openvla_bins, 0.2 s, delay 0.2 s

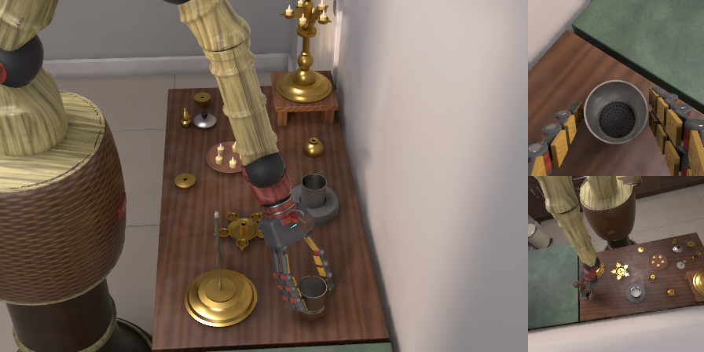R 95 232 1455, 35 90 25, -76 43 -49, 72. Camera 1980, 1 -75 -66

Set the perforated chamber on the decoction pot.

128 128 128 128 128 128 86
